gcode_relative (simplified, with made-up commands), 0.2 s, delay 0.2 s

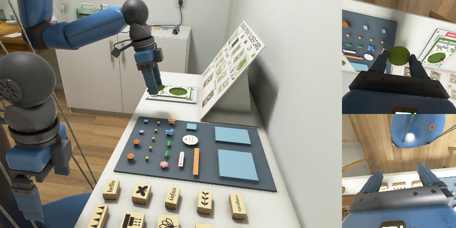R 230 -216 869, -8 0 -100, 0 100 0, 94. L 385 182 911, 26 -4 -96, 8 100 -2, 59. Base. Camera 461 -508 1226, -3 86 -52, 100 6 4

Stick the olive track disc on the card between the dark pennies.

T2 G91 G1 X15.8 Y41.1 Z-10.1 A1.3 B2.1 C-0.2 S52.3
